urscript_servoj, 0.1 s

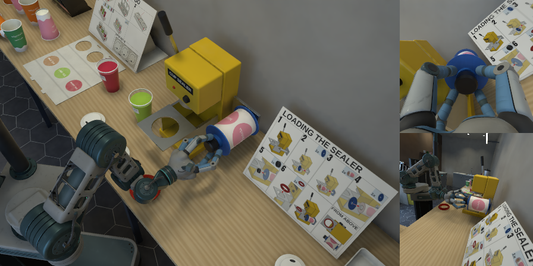R joints 34 -93 46 131 69 -80 -118, 567 291 170, 66 75 0, 9 -8 -99, 62, tips 0 -40 157, 41 0 157, 0 41 157, -40 0 157. Torso joints 588. Base. Camera 624 -417 1150, -8 61 -79, 99 14 1
servoj([0.5978, -1.6185, 0.7975, 2.2825, 1.2116, -1.3889, -2.0564])
rq_move(156)
set_thumb([0.000, -0.040, 0.157])
set_index([0.041, 0.000, 0.157])
set_middle([0.000, 0.041, 0.157])
set_ring([-0.040, 0.000, 0.157])
set_torso([0.588])
set_base([0.000, 0.000, 0.0000])

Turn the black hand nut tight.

servoj([0.5939, -1.6206, 0.8048, 2.2818, 1.2509, -1.3833, -2.4872])
rq_move(157)
set_base([0.000, 0.000, -0.0003])
